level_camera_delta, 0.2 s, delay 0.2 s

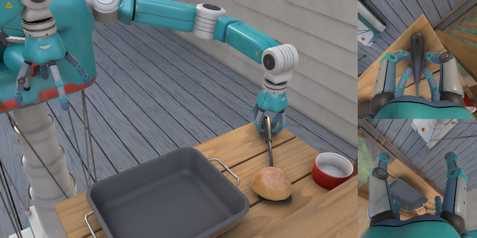R -264 393 649, 0 100 0, 84 0 54, 126, tips 0 -73 123, 72 0 123, 0 72 123, -72 0 123. L 257 614 806, 0 100 -2, 79 1 61, 36, tips 0 25 122, 25 0 123, 0 -24 122, -23 0 122. Camera 1520, 0 59 81, 100 -1 0

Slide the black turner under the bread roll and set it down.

R500500500500500500500 L500485499500500500540t500520501i521500500m500480501r478500500
